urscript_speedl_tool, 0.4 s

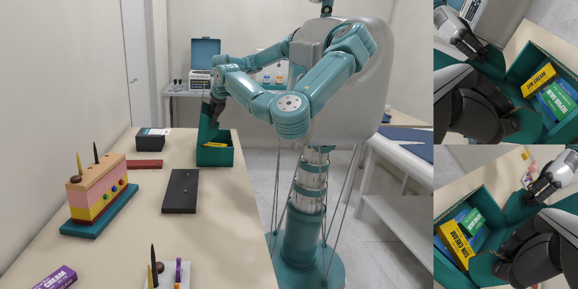R -14 313 1191, -27 96 -1, -1 -1 -100, 0, tips 16 39 123, 20 52 123, 5 55 124. L -8 312 993, -27 96 -1, 6 1 -100, 0, tips 17 -39 123, 21 -52 124, 5 -54 124. Base. Camera 1293, 1 37 93, 100 -3 0

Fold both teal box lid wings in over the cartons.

speedl(in_tool([0.033, 0.025, 0.014, 0.04, -0.32, 0.55]), a=5) # right
rq_move(255) # right
set_thumb([-0.001, 0.004, -0.001]) # right
set_index([0.000, -0.003, 0.000]) # right
set_middle([0.000, 0.000, 0.000]) # right
speedl(in_tool([0.033, -0.027, 0.016, -0.04, -0.29, -0.55]), a=5) # left
rq_move(255) # left
set_thumb([0.000, 0.000, 0.000]) # left
set_index([0.000, 0.000, 0.000]) # left
set_middle([0.000, 0.000, 0.000]) # left
set_base([0.000, 0.000, 0.000])
